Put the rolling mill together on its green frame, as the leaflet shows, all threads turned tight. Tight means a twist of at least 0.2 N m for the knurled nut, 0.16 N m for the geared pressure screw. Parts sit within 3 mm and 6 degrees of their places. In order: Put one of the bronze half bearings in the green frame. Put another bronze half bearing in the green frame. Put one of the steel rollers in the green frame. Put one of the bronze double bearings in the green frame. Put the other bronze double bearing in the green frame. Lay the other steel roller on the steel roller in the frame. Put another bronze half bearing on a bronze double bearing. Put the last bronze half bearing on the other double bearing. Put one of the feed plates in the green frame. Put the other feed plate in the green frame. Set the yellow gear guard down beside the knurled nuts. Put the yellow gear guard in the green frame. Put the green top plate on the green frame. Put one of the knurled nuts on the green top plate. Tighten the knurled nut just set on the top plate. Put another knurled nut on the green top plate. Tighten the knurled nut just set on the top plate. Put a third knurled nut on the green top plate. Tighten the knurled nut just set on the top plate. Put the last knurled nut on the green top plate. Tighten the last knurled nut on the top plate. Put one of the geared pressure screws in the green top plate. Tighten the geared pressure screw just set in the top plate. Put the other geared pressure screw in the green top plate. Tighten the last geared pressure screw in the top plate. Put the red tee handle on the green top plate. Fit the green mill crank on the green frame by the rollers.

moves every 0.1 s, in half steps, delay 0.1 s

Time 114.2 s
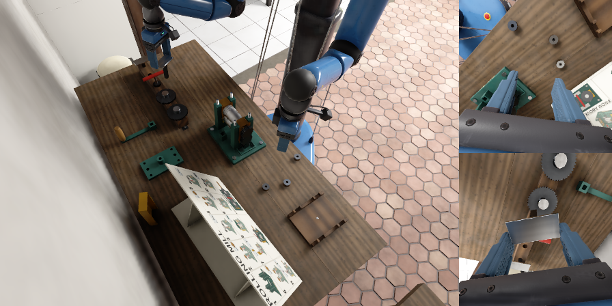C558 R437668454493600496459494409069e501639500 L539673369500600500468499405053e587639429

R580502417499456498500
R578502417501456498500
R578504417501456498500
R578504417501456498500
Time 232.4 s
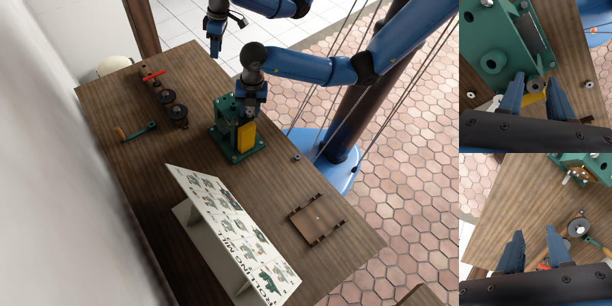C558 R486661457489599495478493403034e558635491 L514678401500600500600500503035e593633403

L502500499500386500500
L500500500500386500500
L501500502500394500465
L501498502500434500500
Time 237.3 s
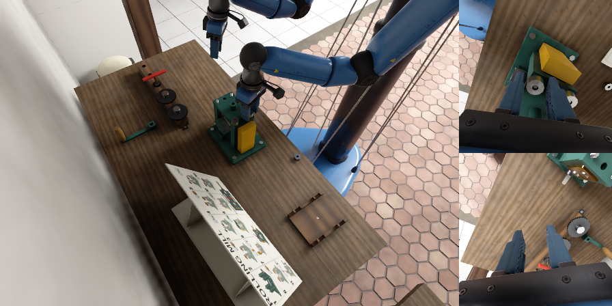C558 R486661457489599495478493403034e558635491 L514678401500600500445500417035e593633403

L500498500500386500500
L502498499500386500500
L502500501500386500500
L501500502500386500500
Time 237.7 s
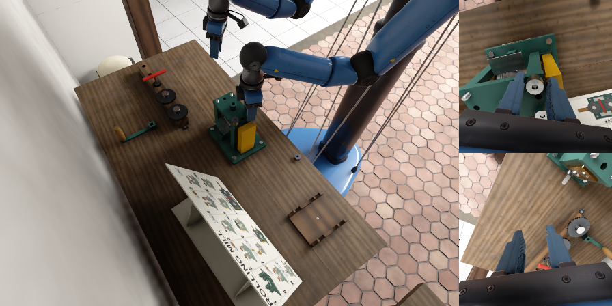C558 R485661457489599495478493403034e558635491 L514678401500600500528500404035e593633403

L500500500500386500500
L500500500500386500500
L500500500500386500500
L500498500500386500500
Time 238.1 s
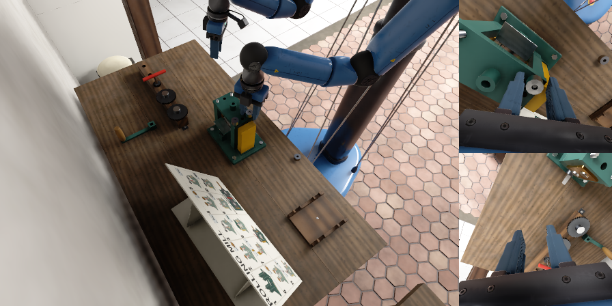C558 R486661457489599495478493403034e558635491 L514678401500600500592500460035e593633403

L500498500500384500500
L500500500500386500500
L500500500500386500500
L500498500500386500500
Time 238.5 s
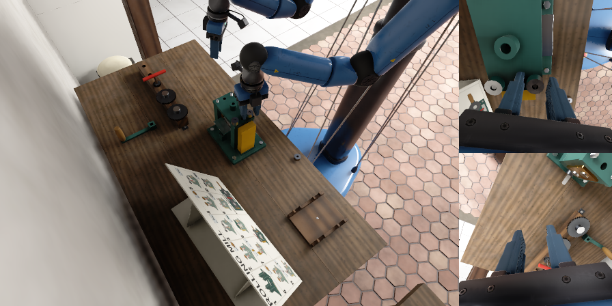C558 R486661457489599495478493403034e558635491 L514678401500600500590500544035e593633403

L500498500500394500465
L500500500500434500500
L500500500500476500500
hold
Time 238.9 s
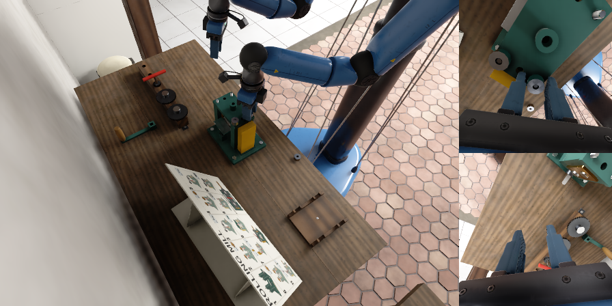C558 R486661457489599495478493403034e558635491 L514678401500600500547500588025e593633403

hold
hold
L500500500500510500500
L500500500500550500500
L500500500500592500500
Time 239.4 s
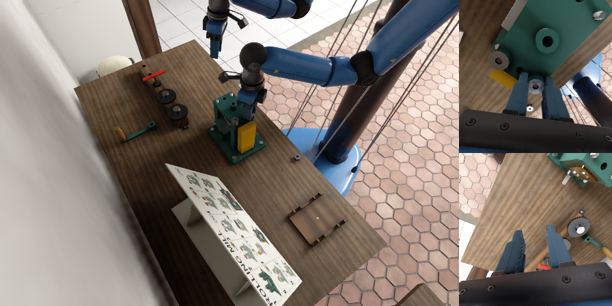C558 R486661457489599495478493403034e558635491 L514678401500600500549499587024e593633403

L500500500500610500500
L502500499501614502500
L502500499501614502500
L502500501500614500500
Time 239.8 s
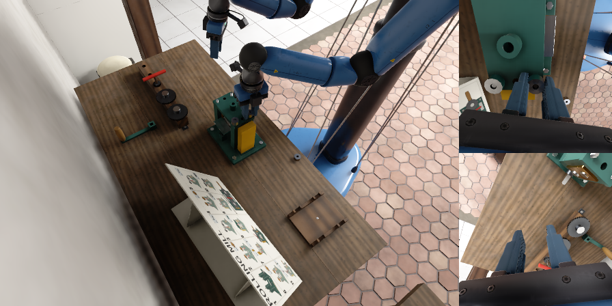C558 R485661457489599495478493403034e558635491 L514678401500600500596500528024e593633403

L502500501500614500500
L502500501500614500500
L502500501501616502500
L502500501501616502500
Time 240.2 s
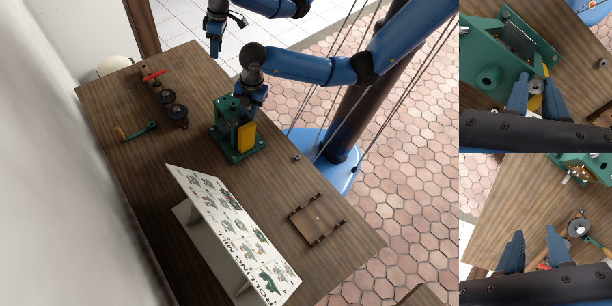C558 R485661457489599495478493403034e558635491 L514678401500600500584500445024e593633403

L502500499500614500500
L502500499500614500500
L504500499500614500500
L504500499500616500500
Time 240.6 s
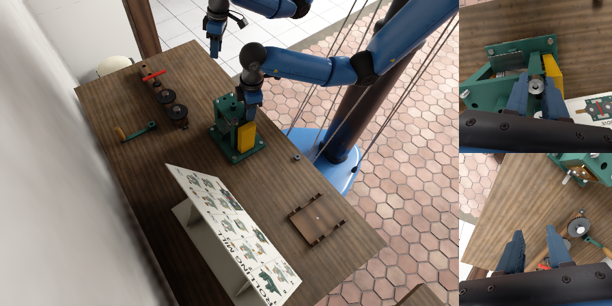C558 R485661457489599495478493403034e558635491 L514678401500600500511500401024e593633403

L504500499500616500500
L504500499500614500500
L504500499500614500500
L502500499500614500500
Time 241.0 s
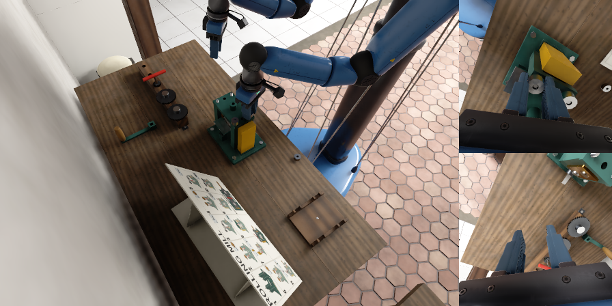C558 R485661457489599495478493403034e558635491 L514678401500600500431500428024e593633403

L502500499500614500500
L502500499500612500500
L501500498500602500500
L501500498500588500500
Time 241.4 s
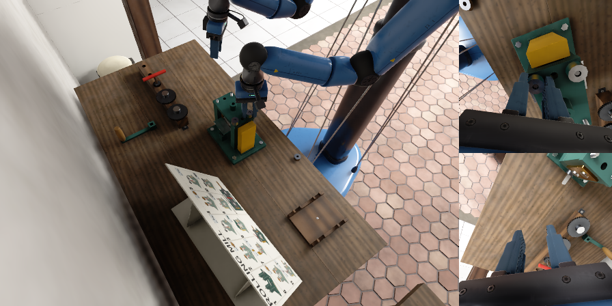C558 R486661457489599495478493403034e558635491 L514678401500600500400500506024e593633403

L502500499500572500500
L502500499500558500500
L502500499500534500500
hold
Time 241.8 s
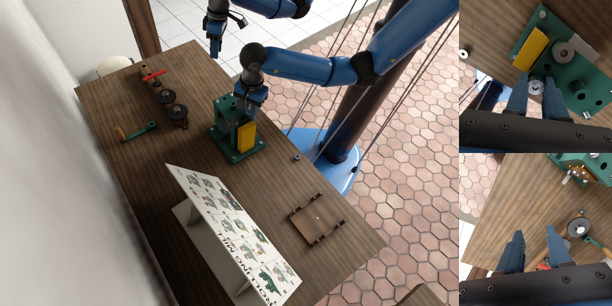C558 R485661457489599495478493403034e558635491 L514678401500600500418500557024e593633403

hold
L502500501500532500500
L502500501500556500500
L502500499500540500500
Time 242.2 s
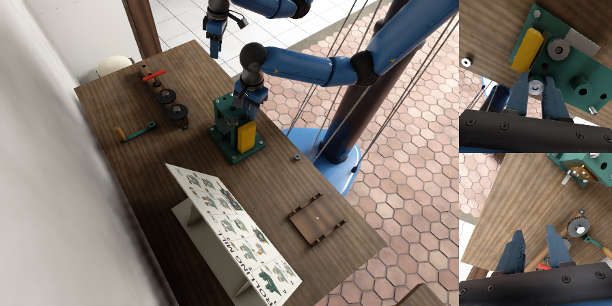C558 R485661457489599495478493403034e558635491 L514678401500600500427500568024e593633403

L502500499500516500500
hold
hold
L502500499500500500510
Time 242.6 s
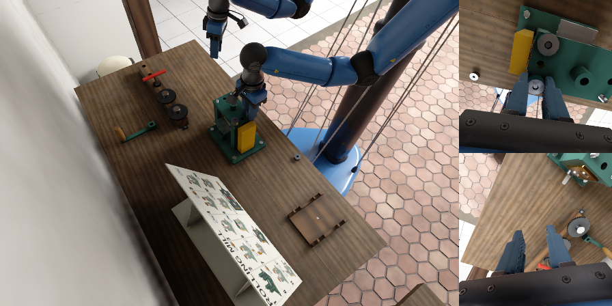C558 R485661457489599495478493403034e558635491 L514678401500600500440500580024e593633403

L502500499500500500509
hold
hold
R504498501 L500492500
R519498509499500502500 L500466500
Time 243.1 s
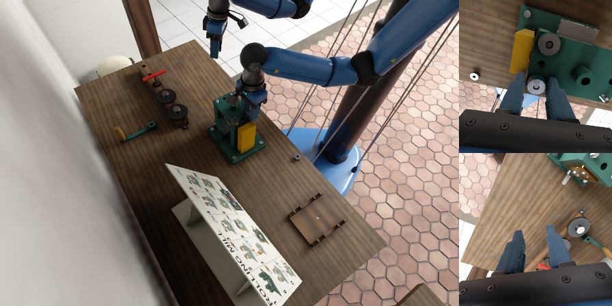C558 R486661457489599495478493403034e558635491 L515678401500600500440500580033e593633403

R538500518497500505500 L502440499500496500513
R553500526497500505500 L513438494501476504500
R558500529497500505500 L528456490500450506500
R550498523499500504500 L543492483501426502500
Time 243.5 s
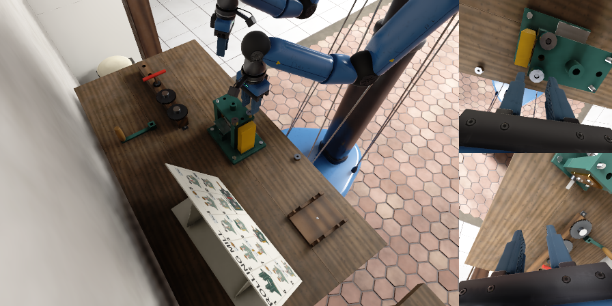C558 R493661461486599494478491403034e566638494 L515668400498600500434499575038e593633403

R537498514 L552526479503412495500
R519500507500500500500 L554542476502406493500
L551544475501406496500
L549544475499406498500
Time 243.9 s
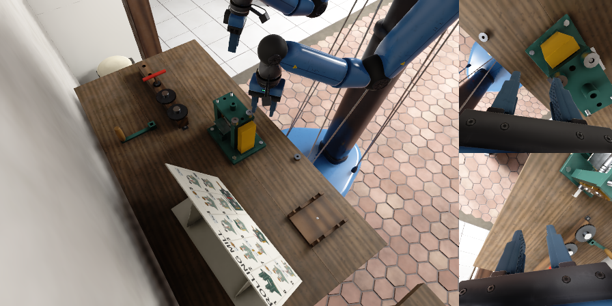C558 R501661465484598493478489403034e575639498 L526671396499600500402499521046e602636402

L552542479500406500500
L554540478500404500500
L554540478500406500500
L554542478499406498500
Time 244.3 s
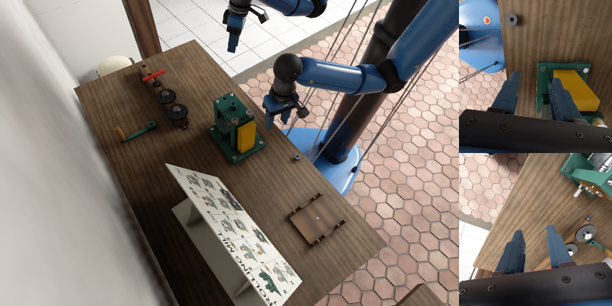C558 R501661465485599493478490403034e575639498 L537681391500600500413500451046e615639402

L552542479499406498500
L550542477500404500500
L552542477500404500500
L552540479500408500500
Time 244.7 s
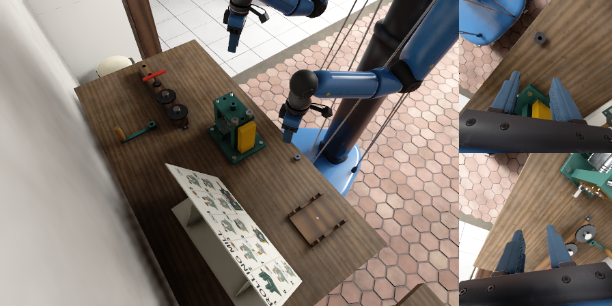C558 R501661465484599493478490403034e575639498 L549690386500600500467500406046e626640404

L548542480498416501500
L533546486498440499500
L519544493500468500500
L508528498500486500500
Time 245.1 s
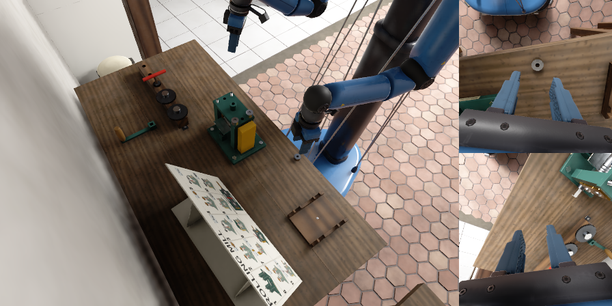C558 R501661465484599493478490403034e575639498 L559700382500600500527500404046e635640406

hold
hold
hold
L498518501
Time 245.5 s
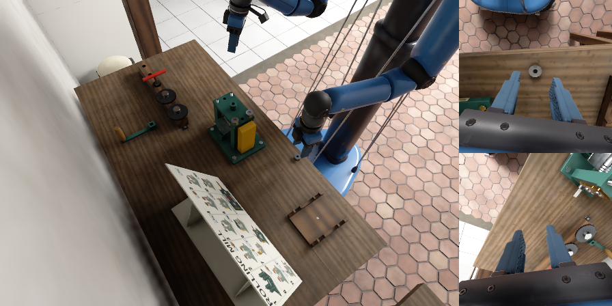C558 R501661465485599493478490403034e575639498 L560703381500600500533500405046e635640407

L498538499500502500500
L498546499
L498546499
L498540501
